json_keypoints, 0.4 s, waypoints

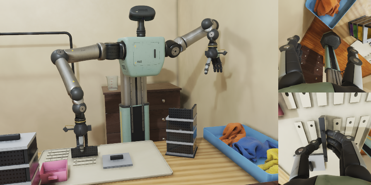R 345 -519 62, 0 0 -100, -97 25 0, 10, tips 0 -15 145, 23 12 146, 0 12 146, -23 12 147. L 383 355 445, 0 0 -100, 34 -94 0, 126, tips 0 76 145, 23 -74 147, 0 -74 147, -23 -74 147. Base. Camera 1735 -776 607, -90 40 -17, 41 91 -3
{"right": {"points": [345.1, -518.4, 181.9, 360.0, -522.4, 62.0, 330.9, -515.0, 61.9], "thumb": [0.0, -15.3, 144.9], "index": [23.0, 12.2, 146.5], "middle": [0.0, 12.5, 146.3], "ring": [-23.0, 12.1, 146.7]}, "left": {"points": [383.1, 354.6, 564.8, 408.1, 285.8, 444.8, 358.6, 423.3, 444.7], "thumb": [0.0, 75.7, 144.9], "index": [23.0, -74.0, 146.6], "middle": [0.0, -74.0, 146.6], "ring": [-23.0, -74.0, 146.6]}, "base": [0.0, 0.0, 0.000]}

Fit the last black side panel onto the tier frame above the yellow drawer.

{"right": {"points": [344.7, -519.4, 199.9, 354.8, -521.2, 79.9, 335.5, -516.2, 79.9], "thumb": [0.0, 6.7, 133.1], "index": [23.0, 1.7, 141.6], "middle": [0.0, 2.0, 141.5], "ring": [-23.0, -0.8, 141.0]}, "left": {"points": [383.0, 354.7, 564.8, 407.3, 285.8, 444.8, 359.2, 423.7, 444.7]}}
